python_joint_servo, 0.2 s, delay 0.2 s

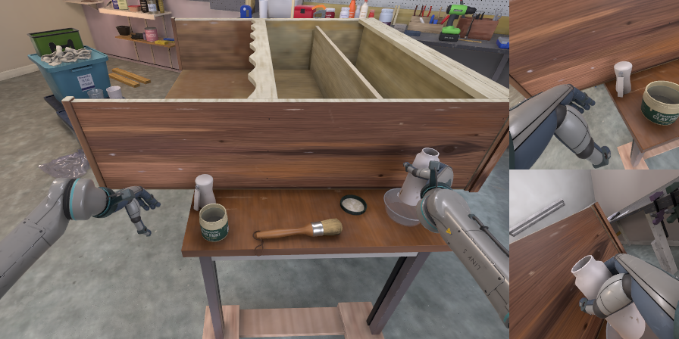R joints 74 16 104 43 -5 29 -35, 874 -107 157, 74 60 -29, 64 -77 2, 27, tips 19 25 125, 24 70 122, 3 66 125, -12 72 119, -27 79 107. L joints 137 119 50 111 52 67 -161, 472 487 78, 20 -34 -92, -86 -52 0, 79, tips 10 -1 122, 21 -95 122, 4 -95 123, -13 -95 120, -28 -94 102. Torso joints 688. Camera 129 36 616, 72 33 -61, 42 -91 0
right.servo_j([1.298, 0.286, 1.820, 0.748, -0.087, 0.507, -0.606])
right.gripper.move(0.027)
right.move_thumb(0.019, 0.025, 0.125)
right.move_index(0.024, 0.070, 0.122)
right.move_middle(0.003, 0.066, 0.125)
right.move_ring(-0.012, 0.072, 0.119)
right.move_little(-0.027, 0.079, 0.107)
left.servo_j([2.393, 2.072, 0.869, 1.937, 0.903, 1.176, -2.804])
left.gripper.move(0.079)
left.move_thumb(0.010, -0.001, 0.122)
left.move_index(0.021, -0.095, 0.122)
left.move_middle(0.004, -0.095, 0.123)
left.move_ring(-0.013, -0.095, 0.120)
left.move_little(-0.028, -0.094, 0.102)
torso.move(0.688)

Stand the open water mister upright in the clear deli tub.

right.servo_j([1.290, 0.292, 1.820, 0.754, -0.102, 0.510, -0.593])
right.gripper.move(0.013)
right.move_thumb(0.018, 0.064, 0.111)
right.move_index(0.023, 0.054, 0.119)
right.move_middle(0.004, 0.053, 0.121)
right.move_ring(-0.011, 0.065, 0.119)
right.move_little(-0.026, 0.073, 0.107)
left.servo_j([2.393, 2.073, 0.870, 1.938, 0.903, 1.177, -2.805])
left.gripper.move(0.080)
left.move_thumb(0.010, 0.000, 0.121)
left.move_middle(0.004, -0.096, 0.124)
left.move_ring(-0.013, -0.096, 0.119)
